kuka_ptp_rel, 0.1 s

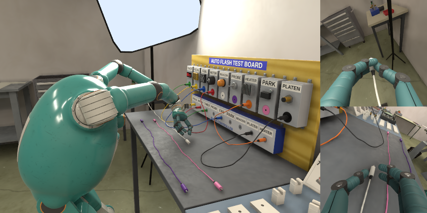R joints 127 -12 -135 32 -59 114 29, 495 -7 49, -3 -85 -53, -91 -19 36, 21, tips 0 -20 146, 12 19 146, -12 19 147. L joints 117 89 -125 85 -124 83 9, 474 693 71, -6 85 -53, 92 -16 -35, 0, tips 0 9 145, 12 1 143, -12 -14 148. Torso joints 422. Base. Camera 44 -977 462, 30 92 -25, 95 -31 -2

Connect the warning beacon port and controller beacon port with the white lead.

R: PTP_REL {A1 -0.68, A2 0.81, A3 1.04, A4 1.25, A5 -1.23, A6 -0.50, A7 0.89}
R: GRIP(21.5)
L: PTP_REL {A1 -0.28, A2 -0.20, A3 -0.06, A4 -0.16, A5 0.08, A6 -0.18, A7 0.10}
SET_torso({t1 0.9})
